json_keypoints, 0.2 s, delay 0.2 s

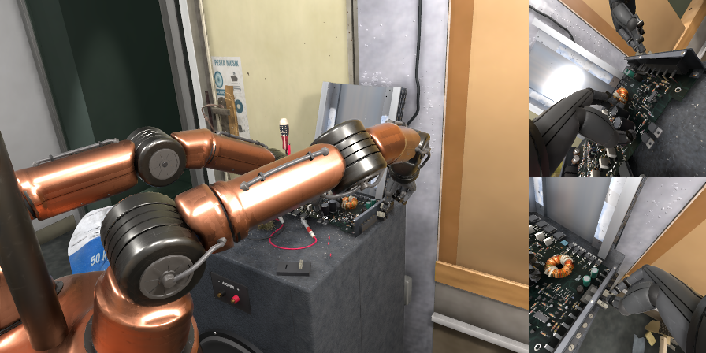R 641 -405 42, -7 45 -89, 87 -41 -27, 0, tips 13 34 103, 14 45 105, 5 38 53, -9 36 47. L 638 -258 27, 21 -8 -97, -80 55 -22, 40, tips 12 -14 104, 21 -66 105, 5 -68 105, -8 -36 47. Camera -396 -509 579, 85 34 -39, 33 -94 -10
{"right": {"points": [649.4, -458.6, 148.8, 632.4, -400.5, 44.7, 649.8, -408.7, 39.3], "thumb": [13.0, 33.6, 103.3], "index": [13.7, 45.3, 105.2], "middle": [5.4, 38.1, 53.0], "ring": [-8.7, 35.8, 47.4]}, "left": {"points": [612.4, -248.8, 144.0, 613.8, -241.8, 20.5, 662.2, -275.0, 33.8], "thumb": [11.7, -14.0, 104.0], "index": [20.9, -65.8, 105.2], "middle": [4.8, -67.8, 105.2], "ring": [-8.2, -36.5, 46.5]}}

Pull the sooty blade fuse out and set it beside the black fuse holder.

{"right": {"points": [650.3, -460.1, 156.0, 632.9, -401.9, 52.0, 650.8, -410.2, 46.4], "thumb": [14.8, 44.0, 99.8], "index": [16.2, 32.3, 99.7], "middle": [5.4, 38.0, 52.9], "ring": [-8.7, 35.9, 47.3]}, "left": {"points": [611.7, -248.2, 135.9, 611.2, -239.9, 12.3, 660.5, -273.6, 24.9], "thumb": [11.6, -12.5, 104.0], "index": [20.6, -67.2, 105.2], "middle": [4.7, -69.2, 105.3], "ring": [-8.2, -36.6, 46.6]}}
